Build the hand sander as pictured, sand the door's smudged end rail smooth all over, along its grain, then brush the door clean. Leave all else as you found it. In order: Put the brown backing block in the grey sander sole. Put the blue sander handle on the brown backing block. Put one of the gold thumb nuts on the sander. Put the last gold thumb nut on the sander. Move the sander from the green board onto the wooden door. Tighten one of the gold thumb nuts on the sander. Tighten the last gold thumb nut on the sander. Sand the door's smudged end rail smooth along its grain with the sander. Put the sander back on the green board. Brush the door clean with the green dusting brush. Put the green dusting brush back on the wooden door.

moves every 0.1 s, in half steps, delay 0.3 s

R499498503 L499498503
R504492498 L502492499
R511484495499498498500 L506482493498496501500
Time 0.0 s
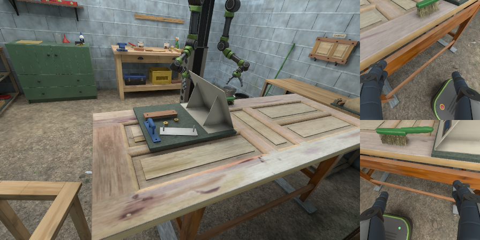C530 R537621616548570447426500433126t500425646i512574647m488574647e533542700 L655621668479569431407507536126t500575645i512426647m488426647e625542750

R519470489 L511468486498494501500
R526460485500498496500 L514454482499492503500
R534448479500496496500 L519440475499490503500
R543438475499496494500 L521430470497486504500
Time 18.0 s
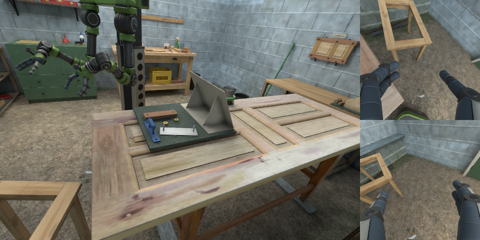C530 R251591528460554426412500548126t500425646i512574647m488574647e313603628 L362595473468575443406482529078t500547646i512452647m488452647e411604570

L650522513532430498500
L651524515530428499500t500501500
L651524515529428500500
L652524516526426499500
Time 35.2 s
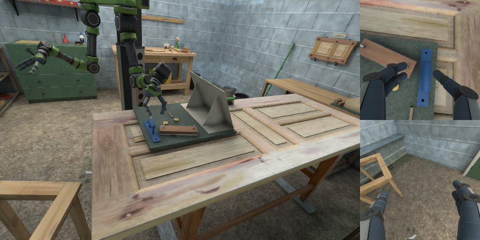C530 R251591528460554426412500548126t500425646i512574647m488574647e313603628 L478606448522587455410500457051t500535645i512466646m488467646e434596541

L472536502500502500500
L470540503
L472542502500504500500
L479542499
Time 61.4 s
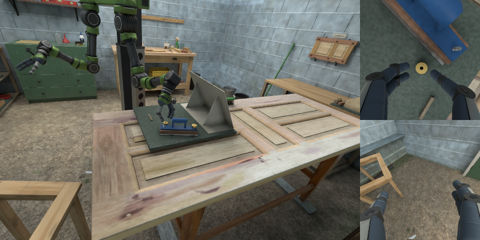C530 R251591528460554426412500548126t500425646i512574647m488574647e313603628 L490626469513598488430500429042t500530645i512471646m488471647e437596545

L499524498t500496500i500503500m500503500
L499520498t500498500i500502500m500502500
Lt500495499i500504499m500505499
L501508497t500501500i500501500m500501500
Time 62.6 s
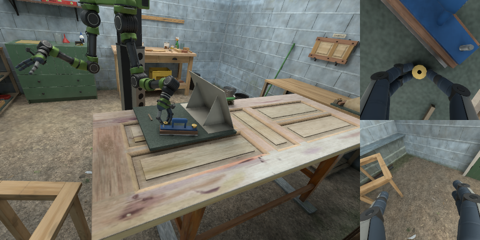C530 R251591528460554426412500548126t500425646i512574647m488574647e313603628 L490632469513598488430500429024t500520644i512479646m488479645e436597546

Lt500494499i500508498m500506499
Lt500492498i500509498m500507499
Lt500490497i500510497m500508498
Lt500487495i500511496m500509497
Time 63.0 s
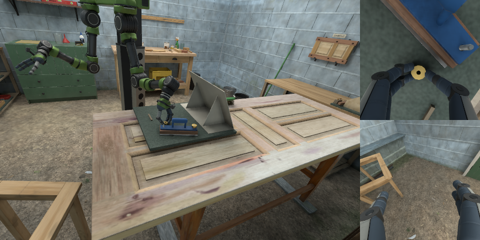C530 R251591528460554426412500548126t500425646i512574647m488574647e313603628 L490632468513598488430500429019t500517643i512480646m488482645e436597546

hold
Li500512496m500510497
L501504497
L501494497
L501484497
L501468497t500490497i500510497m500508498
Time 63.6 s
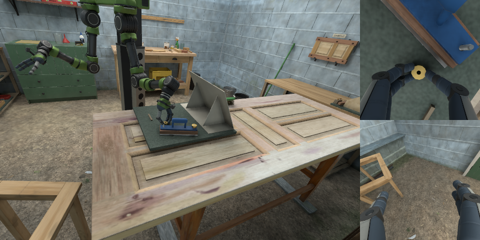C530 R251591528460554426412500548126t500425646i512574647m488574647e313603628 L490632468513598488430500429019t500518644i512481646m488482645e436597546

L500458496500498500500t500492498i500508498m500506499
L494452487500490500500
L489452477503478501500t500491497i500509497m500507498
L479460461503462501500t500489496i500511497m500508497
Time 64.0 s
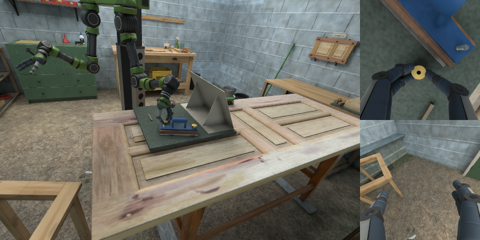C530 R251591528460554426412500548126t500425646i512574647m488574647e313603628 L490630468513598488430500429019t500518644i512481646m488482646e436597545

L471472449502450499500t500488495i500512496m500510496
L468484447500446500500t500487495
L469490448500446500500i500512496
L472490456498450501500
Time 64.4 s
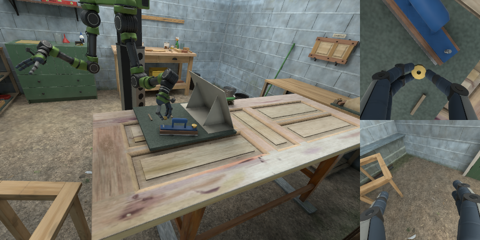C530 R251591528460554426412500548126t500425646i512574647m488574647e313603628 L488621466514599490438501421020t500518644i512481646m488482646e436596543

L476492458499456498500t500490496i500510496m500508497
L479494466499462498500t500492497i500509497m500506498
L482496471499468498500
L484498476497474499500
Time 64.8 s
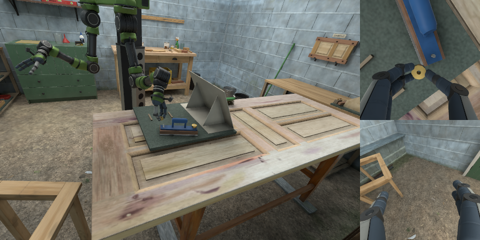C530 R251591528460554426412500548126t500425646i512574647m488574647e313603628 L483618457516599495467501406019t500518644i512481646m488482646e433596540

L489498481497480499500
L494500487
hold
hold
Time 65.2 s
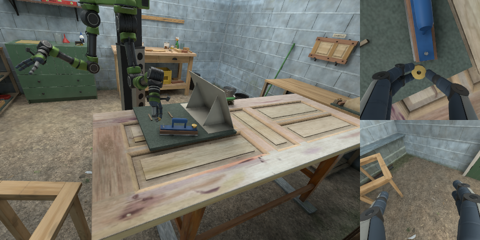C530 R251591528460554426412500548126t500425646i512574647m488574647e313603628 L479617452517598498487500401020t500518644i512481646m488482646e431595538

hold
hold
L508504494503500501500
L518504491
L528504489
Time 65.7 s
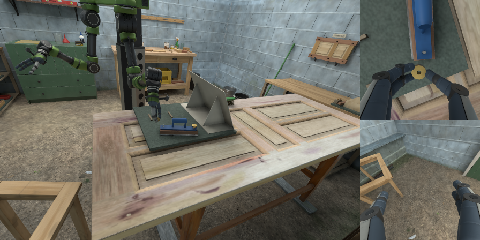C530 R251591528460554426412500548126t500425646i512574647m488574647e313603628 L479616451518598498492500400020t500518644i512481646m488482646e430595537

L532502487
L530504488
L528502489
L523504489501500502500
